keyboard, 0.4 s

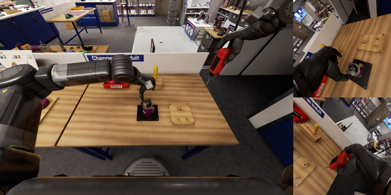R 335 226 412, 0 100 0, -22 0 98, 36, tips 16 20 124, 24 71 125, 6 71 125, -10 43 56, -22 41 51. L 6 380 346, 3 100 0, -66 2 -75, 47, tips 15 -4 125, 15 -89 126, 6 -44 74, -10 -40 66, -22 -39 60. Base. Head 0 50. Camera 573, 0 77 64, 100 0 0

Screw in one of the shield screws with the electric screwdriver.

R> a41 f2 s7 q5 x15 L> a6 r8 w20 i4 e12 l10
